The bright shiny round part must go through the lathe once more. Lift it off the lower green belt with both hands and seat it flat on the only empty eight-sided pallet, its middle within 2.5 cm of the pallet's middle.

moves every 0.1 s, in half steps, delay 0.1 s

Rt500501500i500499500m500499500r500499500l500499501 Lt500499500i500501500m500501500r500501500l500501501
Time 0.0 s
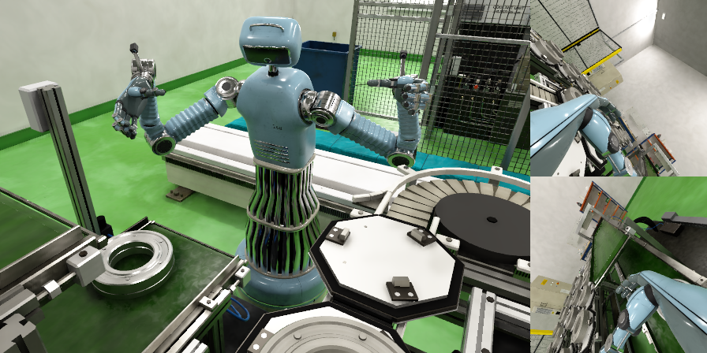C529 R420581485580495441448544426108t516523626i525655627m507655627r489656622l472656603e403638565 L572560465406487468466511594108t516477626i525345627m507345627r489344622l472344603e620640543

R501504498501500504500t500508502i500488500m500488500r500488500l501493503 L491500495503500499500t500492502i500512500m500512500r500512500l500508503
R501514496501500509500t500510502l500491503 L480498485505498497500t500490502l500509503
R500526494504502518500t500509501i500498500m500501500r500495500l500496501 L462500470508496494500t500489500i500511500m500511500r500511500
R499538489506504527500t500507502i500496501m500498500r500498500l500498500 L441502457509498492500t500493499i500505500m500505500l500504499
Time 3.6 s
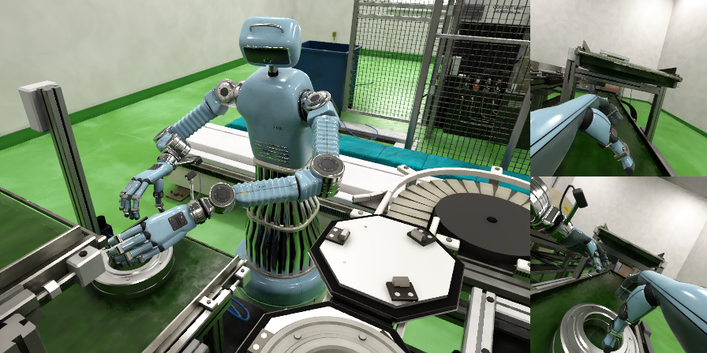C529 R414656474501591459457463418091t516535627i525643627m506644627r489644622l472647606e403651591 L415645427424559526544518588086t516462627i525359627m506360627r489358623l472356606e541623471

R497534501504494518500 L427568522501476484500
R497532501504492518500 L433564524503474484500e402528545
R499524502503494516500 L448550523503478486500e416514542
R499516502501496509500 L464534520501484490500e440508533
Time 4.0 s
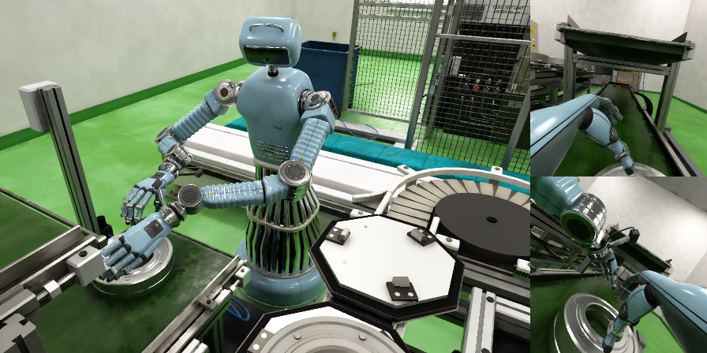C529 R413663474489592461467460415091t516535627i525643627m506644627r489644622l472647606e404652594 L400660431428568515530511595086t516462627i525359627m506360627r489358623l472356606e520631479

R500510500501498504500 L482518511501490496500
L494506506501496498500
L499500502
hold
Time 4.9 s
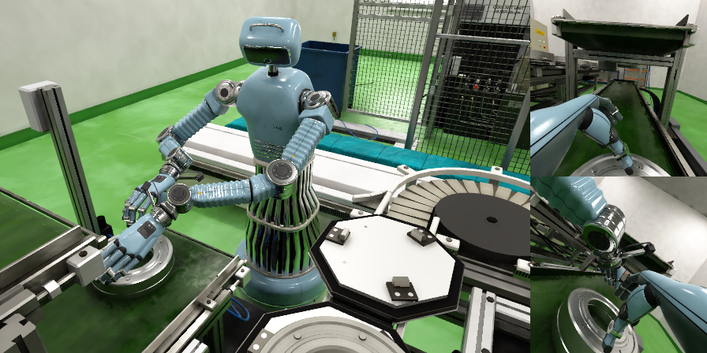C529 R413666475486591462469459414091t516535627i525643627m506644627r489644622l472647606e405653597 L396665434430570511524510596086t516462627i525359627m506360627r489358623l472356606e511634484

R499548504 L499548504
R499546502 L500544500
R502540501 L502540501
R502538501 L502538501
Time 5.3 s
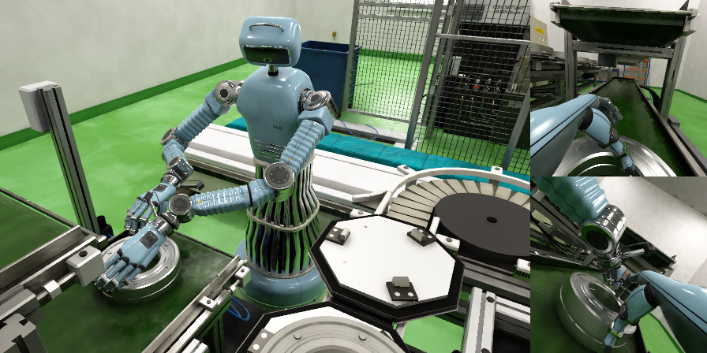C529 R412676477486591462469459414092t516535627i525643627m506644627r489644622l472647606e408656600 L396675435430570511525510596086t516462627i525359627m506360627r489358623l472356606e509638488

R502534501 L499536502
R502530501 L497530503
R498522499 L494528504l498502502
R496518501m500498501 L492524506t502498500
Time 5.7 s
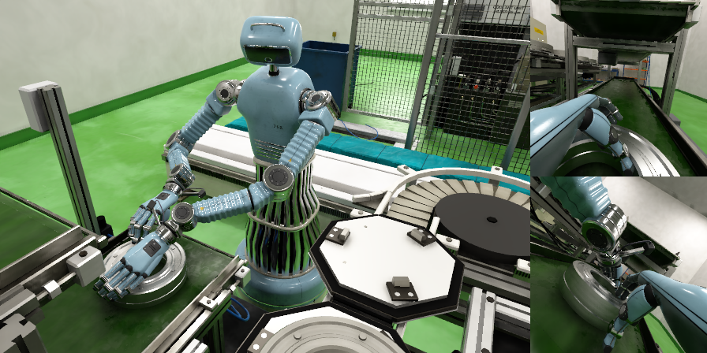C529 R413683477486591461470458414092t516535627i525643627m506645627r489644622l472647606e412660601 L397681434430571510526511596088t515464627i525359627m506360627r489358622l475353603e508640490

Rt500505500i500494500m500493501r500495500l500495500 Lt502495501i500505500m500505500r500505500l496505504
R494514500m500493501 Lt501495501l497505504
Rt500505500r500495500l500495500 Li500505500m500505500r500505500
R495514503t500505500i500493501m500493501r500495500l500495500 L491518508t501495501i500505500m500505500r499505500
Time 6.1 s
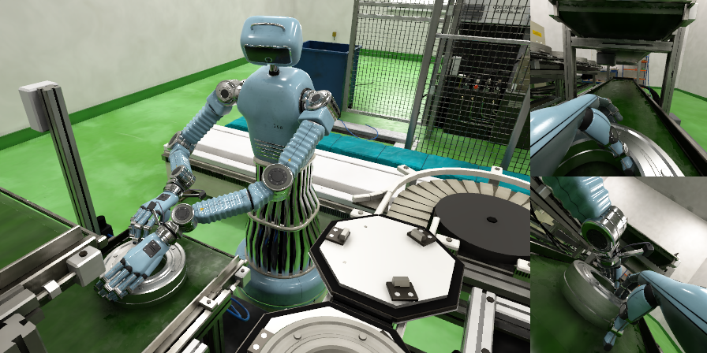C529 R413683477486590459470457415087t516540627i525642626m507645626r489641622l473642606e413661601 L397681434431572510526512596084t515463627i525363627m506363627r489361622l476352603e508640490

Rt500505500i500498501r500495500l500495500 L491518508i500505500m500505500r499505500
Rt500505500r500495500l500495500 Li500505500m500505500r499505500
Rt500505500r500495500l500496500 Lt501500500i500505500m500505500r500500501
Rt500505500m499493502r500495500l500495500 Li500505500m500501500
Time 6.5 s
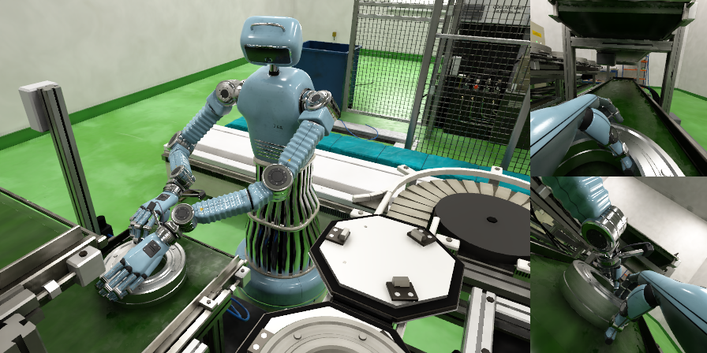C529 R413683477486590459470457415080t517547628i525642626m507645626r489636622l473636606e413661601 L397681434431572510526512596078t515463627i525369627m506369627r489364622l476351603e508641490

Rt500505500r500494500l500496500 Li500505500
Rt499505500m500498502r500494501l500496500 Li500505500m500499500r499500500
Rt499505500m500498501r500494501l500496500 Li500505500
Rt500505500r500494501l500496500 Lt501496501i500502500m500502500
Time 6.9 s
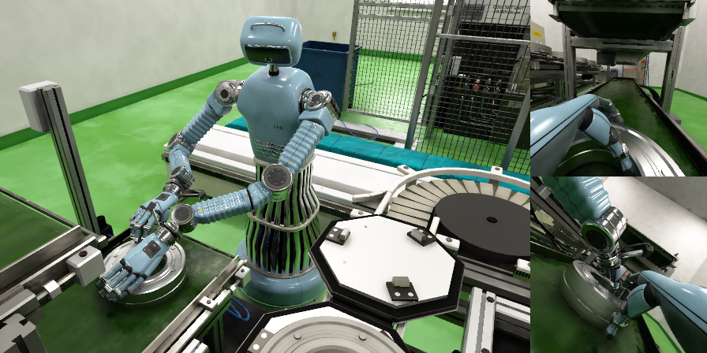C529 R413683477485590459470457415073t516553628i525641627m507644626r489634622l473631606e412661601 L397682434431572510526512596076t515464627i525374627m506369627r489363623l476351603e508641490

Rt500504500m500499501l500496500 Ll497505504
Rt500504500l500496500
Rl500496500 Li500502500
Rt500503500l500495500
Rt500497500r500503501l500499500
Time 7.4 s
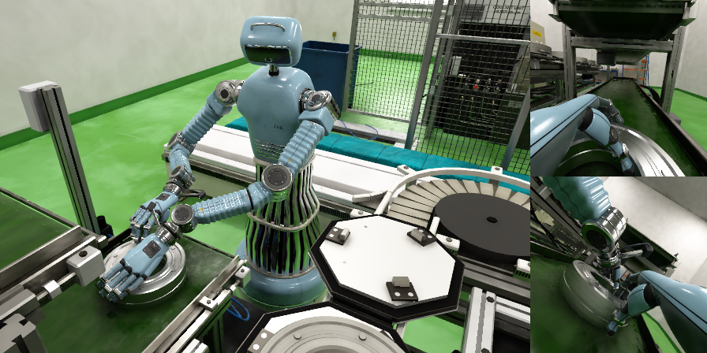C529 R413683477485590459470457415067t516560628i525641627m507644627r489633622l473623606e412661601 L397682434431572510526512596075t514464627i525375627m506370627r489363622l475351603e508641490

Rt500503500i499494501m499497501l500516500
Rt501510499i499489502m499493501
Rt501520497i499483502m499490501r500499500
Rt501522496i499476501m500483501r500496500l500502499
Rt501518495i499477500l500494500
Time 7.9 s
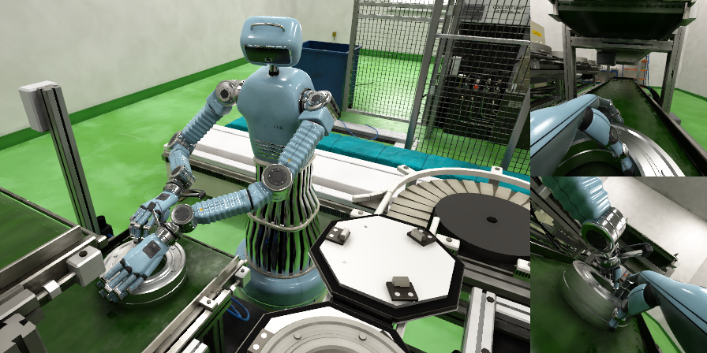C529 R413683476485590459470456415056t517568627i525639627m506643627r489636623l472638607e413661601 L397682434431572510526512596075t514464627i525375627m506370627r489363622l475351603e508641490

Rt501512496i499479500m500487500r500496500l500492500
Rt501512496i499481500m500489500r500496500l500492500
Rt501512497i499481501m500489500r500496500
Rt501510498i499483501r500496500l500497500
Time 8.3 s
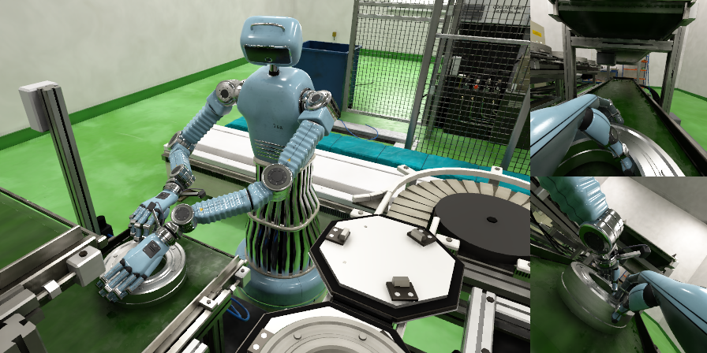C529 R413682477485590458470456416037t516579624i525631626m507634627r489632622l472632606e413661602 L397682434431572510526512596075t514464627i525375627m506370627r489363622l475351602e508640490

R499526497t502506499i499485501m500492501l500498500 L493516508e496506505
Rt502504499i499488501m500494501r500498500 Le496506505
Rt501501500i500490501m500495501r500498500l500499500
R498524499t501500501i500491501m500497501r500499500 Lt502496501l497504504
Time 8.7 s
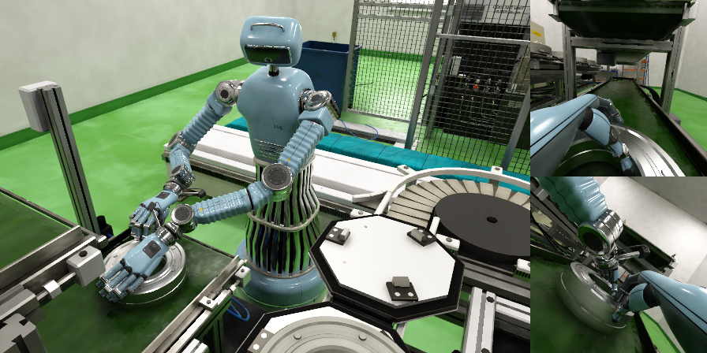C529 R413681477485589458470455416034t515579625i525629626m507631626r489627622l472627606e413661602 L397682434431572510526512596075t514464627i525375627m506370627r489363622l475351602e508640490

R496510499t501488503i500498502m500501501r500504500l500504501 L492508510t502498501i500496501m500497501r500498500l497502503
R496494499t501476503i500508502m500508501r500513500l500512501 L492496510t502501500i500488500m500490500r500494500l497502503
R498474499t499461501i500512500m499512500r500515499l501515501e472472489 L490470509t502503500i500482500m500487500r500494500l497498501
R501452498t500466499i500515499m500511500r500513500l500515499 L496442505504494506500i500485499m500488499r500494500l497499502
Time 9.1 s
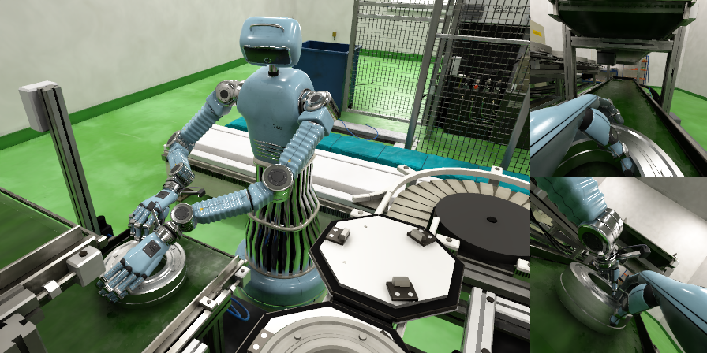C529 R413681477486591460469458415046t516568627i525629628m507632627r489631623l472632607e411660601 L397681434431572510526511596079t514464627i525370628m506366628r489361622l474349602e509640489

R508434494502494501500i500509499l500508499 L509422497503490505500t503502500r500496500l499502503
R517432487502488501500i500504500 L529426484501486503500t502499501i499500500m500500499r500502500l500508503e527474471
R525450477503484499500m500501500 L552448471502482501500t500496501i500505501m500504500l501507502
R530470472501480498500 L563468464502480501500t500496500i500504500
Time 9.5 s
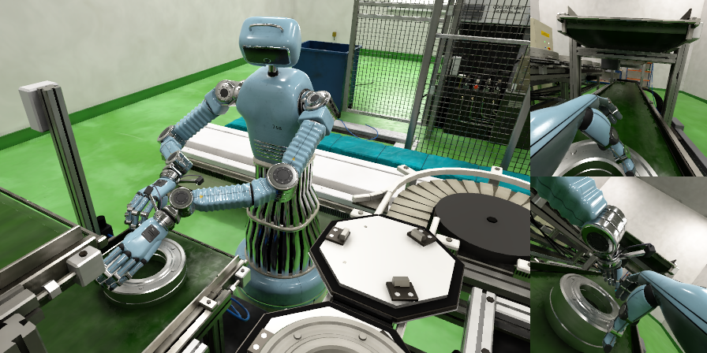C529 R413670476487591461472459413090t516536627i525643627m507643627r489644623l472647606e404652598 L398669434429570508522510597095t516467627i525356627m506355627r489355623l472350605e513636484

R527484477500482500500 L553486469502484501500t500493501i500505501
R517492487500488500500 L536494480500490500500t500499499i500500499
Li500499500
R500500500 L503498499500498500500
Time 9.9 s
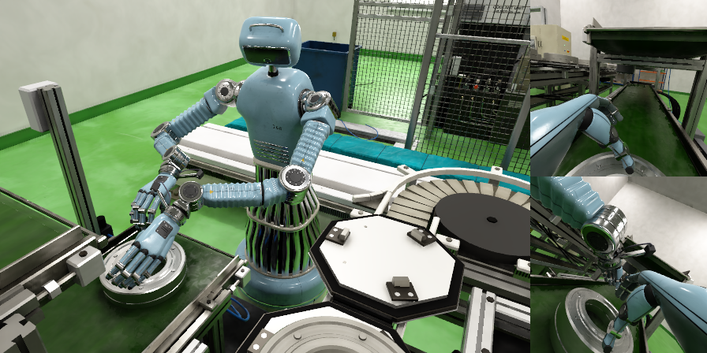C529 R420664471493592460483460410092t516535627i525644627m507643627r489644623l472647606e400647593 L410663427429570499509510599085t517461628i525361628m506359627r489359622l473355606e520636481

R497500501 L497500501t500501500i500499500
hold
R499504502 L499504502
R500516500 L499514502
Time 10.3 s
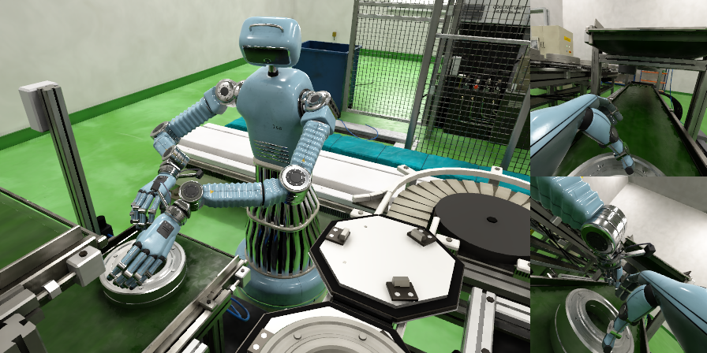C529 R420663470493592460484460410092t516535627i525644627m507643627r489644623l472647606e400647593 L411662426429570498507510599086t517462627i525359628m506359627r489359622l473355606e520636481

R498530499 L498530499
R498544499 L498544499e494512511
R500552500 L500552500
R499550502 L502548501
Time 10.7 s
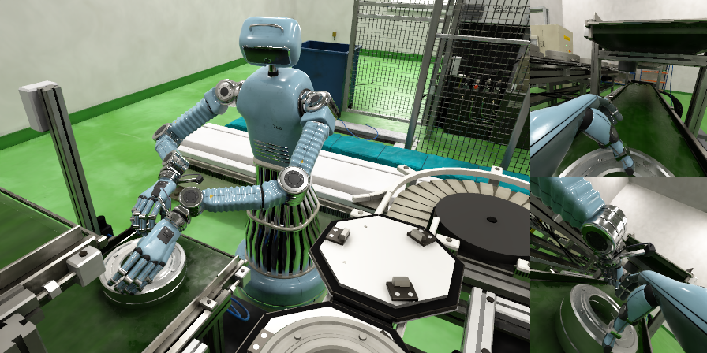C529 R420669470493592460484460410092t516535627i525644627m507643627r489644623l472647606e403650594 L410668426429570498507510599087t516463627i525359627m506359627r489359622l473355606e519638483

R500542500 L499542502
R500538500e513518504 L500538500
R502538501e513516504 L502538501
R501534503e513516504 L502534501
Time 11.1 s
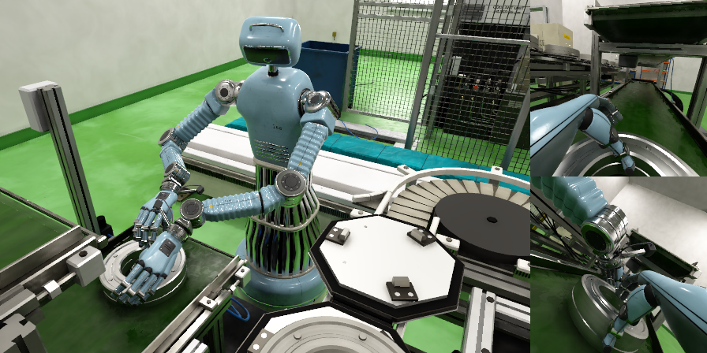C529 R419678470493591460484460410092t516535627i525644627m507643627r489644623l472647606e406655595 L410677426429570498507510599087t516463627i525359627m506359627r489359622l473355606e518642486

R501526503e511514504 L500524500
R500514500e508508501 L499514502
R500504500e502502501 L501504503
hold
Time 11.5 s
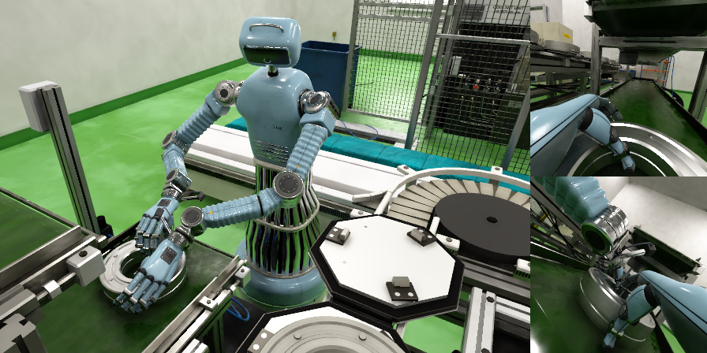C529 R419685470493591460484460410092t516535627i525644627m507643627r489644623l472647606e409658596 L410684426429570498507510599087t516463627i525359627m506359627r489359622l473355606e516644488

Rt500505501i500495500m500495500r500496500l500495500 Lt500495500i500505500m500505500r500505500l500505500
hold
Ri500495500m500495500r500495500l500496500 Lt500495500i500505500m500505500r500505500l500505500
Rt500504500i500495500m500495500r500495500l500496499 Lt499495500i500505500m500505500r500505500l500505500
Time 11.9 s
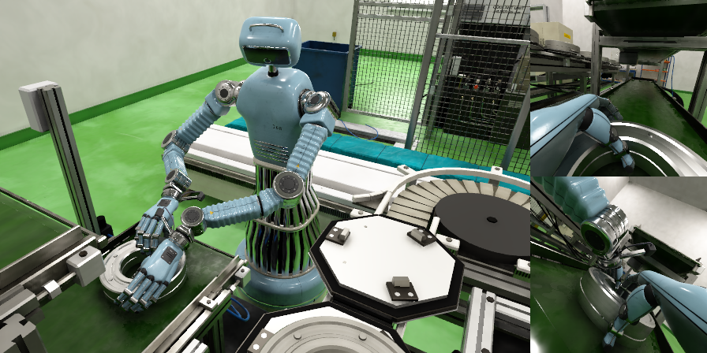C529 R419685470493592460484460410087t516537627i525641627m507641627r489642623l472643607e409657596 L410684426429570498507510599082t517460627i525362627m506362627r489361622l473358606e516645488

Rt500504500i500495500m500495500r500495500l500496500 L500500500t499495500i500505500m500505500r500505500l500505500
Rt500504500i500495500m500495500r500495500l500496500 Lt500495500i500505500m500505500r500505500l500505500
Rt500505500i500495500m500495500r500495500l500495500 Lt500499500i500505500m500505500r500505500l500504500
Rt500505500i500494500m500495500r500495500 Lt500501500i500505500m500505500r500505500l500505500
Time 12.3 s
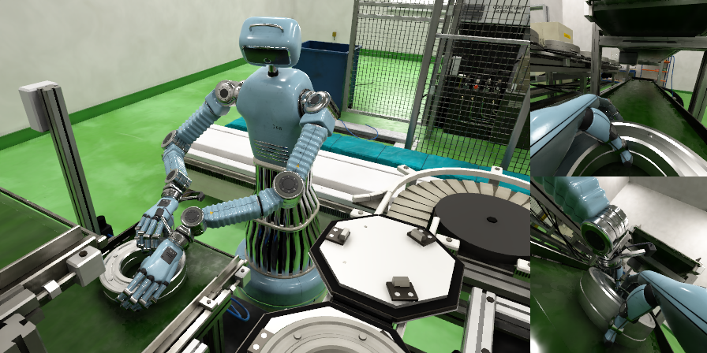C529 R419685470493592460484460410076t516542628i525635627m507635627r489636623l472638606e409658596 L410684426429570498507510599068t516453628i525368627m506368627r489367622l473365606e516645488

Rt500505500i500495500m500495500r500495500l500496500 Li500505500m500505500r500505500l500504500
Rt499505500i500495500m500495500r500495500l500495500 Li500505500m500505500r500505500l499504500
Rt499500500i500495500m500495500r500501500 Li500505500m500505500r500505500l499505500
Ri500499500m500495500l500495500 Li500501500m500501500r500505500
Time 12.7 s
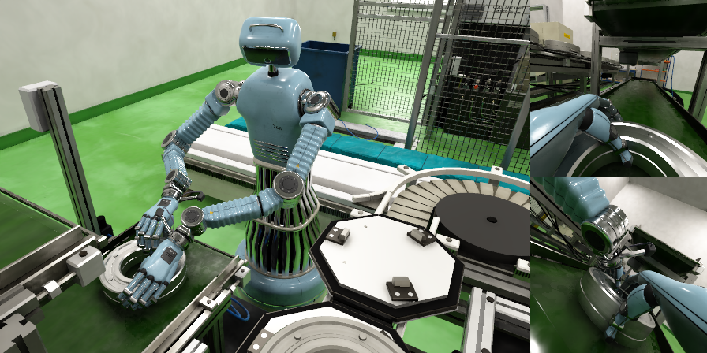C529 R419685470493592460484460410064t517548628i525628627m507629627r489631622l473633606e409658596 L410684426429570498507510599063t516453628i525374627m506374627r489373622l473371606e516645488

Rm500495500l500495500 Lt500491501i500505500m500502500l500505500
Rt500501500i500499500m500501500l500495500 Lt500482500i499510499m500505499
Rt500510500i500493500m500498499r500499500 Lt501477499i499514499m500507499r500504500
Rt501518500i499487500m500495499r500497500 Li499514499m500508499
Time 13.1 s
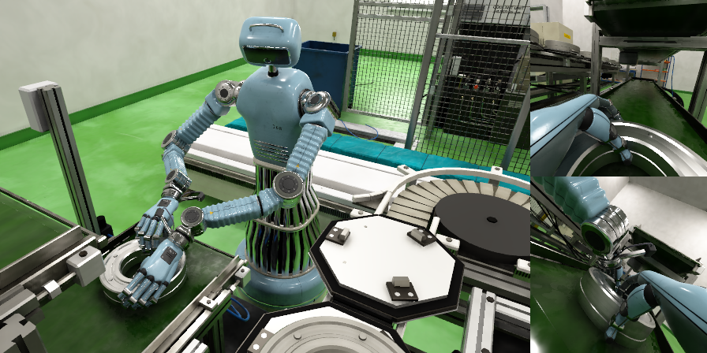C529 R419685470493592460484460410062t516548628i525627627m507625627r489632623l473625606e409658596 L410684427429570498507510599056t516448628i525377627m506376627r489378622l472377606e516645488

Rt501523499i499484499m500492499r500496500 Lt501480499i499517499m500510499l500502500
Ri499484499l500499500 Lr500505500
Rt500521499i499482499m500490499r500496500l500497500
Lm500511499
Rl500497500
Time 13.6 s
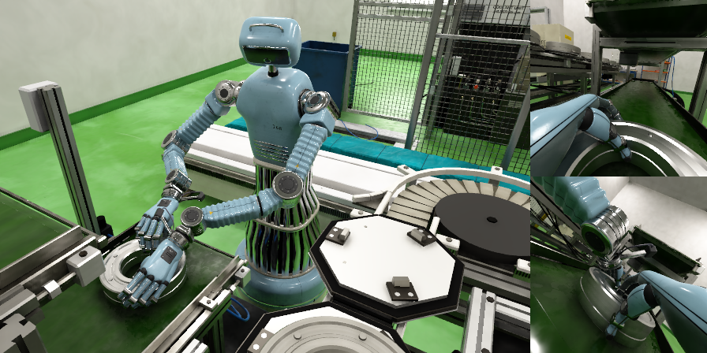C529 R420685471493592460484460410056t516552628i525626627m507624627r489631622l473624606e409658596 L410684427429570497507511599052t516445629i525377627m506376627r489378622l472379606e516645488

Rt500521498r500496500
hold
hold
R501498498
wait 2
R498492499 L501492498
R498484499 L501486498
